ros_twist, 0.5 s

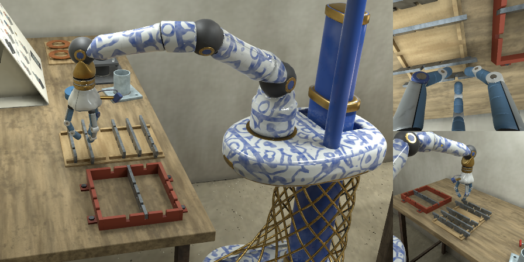R 635 -70 935, -1 1 -100, 75 66 0, 29, tips 0 -23 146, 19 11 146, -19 11 146. Base. Camera 1055 1457 1780, -40 -79 -46, -90 42 5

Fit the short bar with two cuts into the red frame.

twist: {linear: {x: 0.045, y: -0.141, z: -0.026}, angular: {x: -0.01, y: -0.01, z: -1.39}}
gripper: {position: 0.029}
thumb: {thumb_x: 0.000, thumb_y: 0.000, thumb_z: 0.000}
index: {index_x: 0.000, index_y: 0.000, index_z: 0.000}
middle: {middle_x: 0.000, middle_y: 0.000, middle_z: 0.000}
cmd_vel: {linear: {x: 0.000, y: 0.000}, angular: {z: 0.000}}
